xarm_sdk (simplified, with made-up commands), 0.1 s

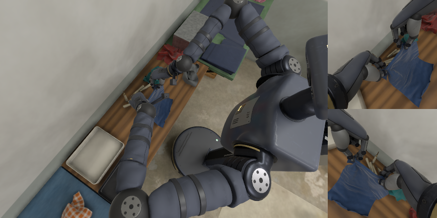R 523 -11 173, -2 17 -98, 97 24 2, 0, tips 17 44 123, 24 56 126, 6 55 125, -10 43 56, -22 42 51. L 521 108 172, -5 -17 -98, -92 39 -2, 0, tips 18 -43 123, 25 -55 126, 7 -51 125, -10 -43 56, -22 -42 51. Base. Camera 311 347 876, 14 -35 -92, -85 -52 7
right.set_servo_cartesian([522.7, -11.3, 173.0, 178.6, -10.0, 104.0])
right.set_gripper_position(0)
right.move_thumb(17.0, 43.7, 123.5)
right.move_index(23.9, 55.8, 125.9)
right.move_middle(6.3, 54.7, 125.1)
right.move_ring(-9.8, 43.2, 56.0)
right.move_little(-22.1, 41.8, 50.9)
left.set_servo_cartesian([521.4, 108.1, 172.0, -178.6, -9.9, -113.4])
left.set_gripper_position(0)
left.move_thumb(17.6, -43.4, 123.1)
left.move_index(24.9, -55.4, 126.1)
left.move_middle(6.5, -51.3, 124.6)
left.move_ring(-9.9, -43.3, 55.7)
left.move_little(-21.8, -41.7, 50.9)
base.move(0.0, 0.0, 0.0)

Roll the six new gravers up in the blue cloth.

right.set_servo_cartesian([505.1, -7.6, 203.8, 178.8, -10.0, 104.1])
right.move_thumb(15.9, 50.3, 121.2)
right.move_index(22.5, 49.4, 123.7)
right.move_middle(6.2, 50.3, 122.7)
right.move_ring(-9.9, 43.4, 55.8)
right.move_little(-21.9, 41.8, 50.9)
left.set_servo_cartesian([504.0, 110.8, 202.8, -178.8, -10.0, -113.4])
left.set_gripper_position(1)
left.move_thumb(16.6, -52.4, 120.1)
left.move_index(21.9, -46.4, 123.1)
left.move_middle(6.2, -47.5, 122.7)
left.move_ring(-10.3, -42.9, 55.6)
left.move_little(-21.1, -40.8, 51.5)
